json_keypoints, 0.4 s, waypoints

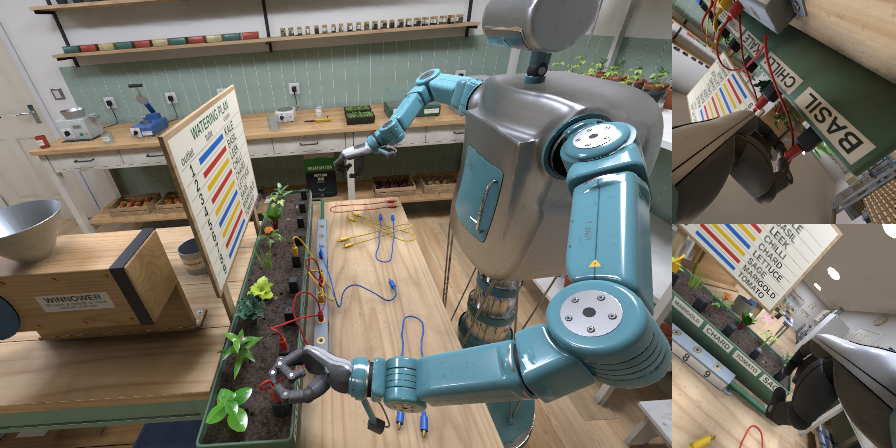R 442 -334 175, 36 0 -93, 93 0 36, 12, tips 17 28 106, 18 66 108, 6 44 74. L 612 415 145, 91 42 2, -42 90 -4, 0, tips 13 -40 106, 18 -55 110, 7 -45 63. Base. Camera 479 717 652, 1 -84 -54, -100 3 -7
{"right": {"points": [398.1, -333.5, 287.3, 426.7, -333.6, 169.6, 456.6, -333.6, 181.3], "thumb": [17.4, 27.6, 106.5], "index": [17.7, 65.9, 108.0], "middle": [6.2, 43.6, 74.2]}, "left": {"points": [503.3, 363.8, 142.6, 607.7, 423.8, 144.4, 616.2, 405.7, 145.2], "thumb": [13.4, -39.7, 105.8], "index": [18.5, -54.6, 109.6], "middle": [6.7, -44.9, 62.7]}, "base": [0.0, 0.0, 0.000]}

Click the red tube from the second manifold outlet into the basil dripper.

{"right": {"points": [402.0, -331.7, 288.1, 430.2, -332.1, 170.4, 460.4, -332.0, 182.0], "thumb": [17.0, 26.8, 107.0], "index": [17.2, 66.3, 107.6], "middle": [6.1, 43.7, 73.4]}, "left": {"points": [499.0, 364.7, 127.8, 603.7, 424.1, 126.6, 612.2, 405.7, 127.0], "thumb": [21.3, -61.6, 89.5], "index": [24.7, -30.1, 88.9], "middle": [6.7, -44.9, 62.6]}, "base": [0.4, 0.3, 0.000]}
